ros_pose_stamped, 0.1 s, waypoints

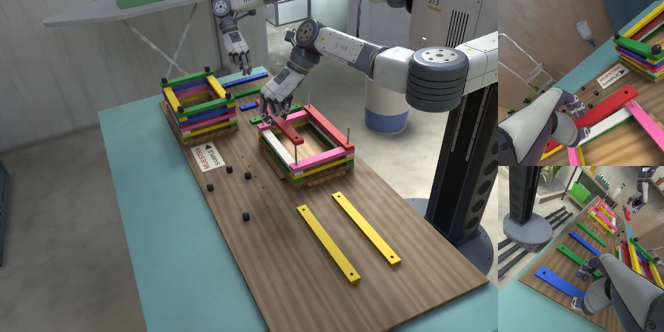R 411 -616 64, 0 0 -100, 10 100 0, 36, tips 15 22 124, 24 73 126, 6 72 125, -10 40 66, -21 39 59. L 555 -120 164, 0 0 -100, -100 10 0, 19, tips 15 -29 124, 24 -63 125, 6 -63 125, -10 -43 56, -22 -42 51. Base. Camera 999 694 756, -31 -72 -63, -88 46 -10
right_pose: {position: {x: 0.4110, y: -0.6156, z: 0.0641}, orientation: {x: -0.050, y: -0.999, z: 0.000, w: 0.001}}
right_gripper: {position: 0.0358}
right_thumb: {thumb_x: 0.0153, thumb_y: 0.0216, thumb_z: 0.1244}
right_index: {index_x: 0.0241, index_y: 0.0726, index_z: 0.1255}
right_middle: {middle_x: 0.0063, middle_y: 0.0721, middle_z: 0.1250}
right_ring: {ring_x: -0.0098, ring_y: 0.0402, ring_z: 0.0658}
right_little: {little_x: -0.0215, little_y: 0.0390, little_z: 0.0593}
left_pose: {position: {x: 0.5550, y: -0.1205, z: 0.1637}, orientation: {x: -0.672, y: 0.741, z: -0.002, w: 0.000}}
left_gripper: {position: 0.0188}
left_thumb: {thumb_x: 0.0148, thumb_y: -0.0291, thumb_z: 0.1237}
left_index: {index_x: 0.0238, index_y: -0.0630, index_z: 0.1249}
left_middle: {middle_x: 0.0058, middle_y: -0.0628, middle_z: 0.1248}
left_ring: {ring_x: -0.0099, ring_y: -0.0433, ring_z: 0.0556}
left_little: {little_x: -0.0219, little_y: -0.0419, little_z: 0.0506}
base: {forward: 0.0000, left: 0.0000, turn_left: 0.000}

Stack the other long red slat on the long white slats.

right_pose: {position: {x: 0.4112, y: -0.6150, z: 0.0648}, orientation: {x: -0.050, y: -0.999, z: 0.000, w: 0.001}}
right_gripper: {position: 0.0372}
right_thumb: {thumb_x: 0.0152, thumb_y: 0.0217, thumb_z: 0.1244}
right_index: {index_x: 0.0240, index_y: 0.0733, index_z: 0.1255}
right_middle: {middle_x: 0.0062, middle_y: 0.0727, middle_z: 0.1249}
right_ring: {ring_x: -0.0099, ring_y: 0.0411, ring_z: 0.0647}
right_little: {little_x: -0.0212, little_y: 0.0390, little_z: 0.0593}
left_pose: {position: {x: 0.5570, y: -0.1194, z: 0.1483}, orientation: {x: -0.672, y: 0.741, z: -0.001, w: 0.000}}
left_gripper: {position: 0.0052}
left_thumb: {thumb_x: 0.0170, thumb_y: -0.0471, thumb_z: 0.1183}
left_index: {index_x: 0.0225, index_y: -0.0537, index_z: 0.1220}
left_middle: {middle_x: 0.0054, middle_y: -0.0533, middle_z: 0.1209}
left_ring: {ring_x: -0.0100, ring_y: -0.0435, ring_z: 0.0554}
left_little: {little_x: -0.0215, little_y: -0.0419, little_z: 0.0506}
base: {forward: 0.0001, left: 0.0001, turn_left: 0.000}
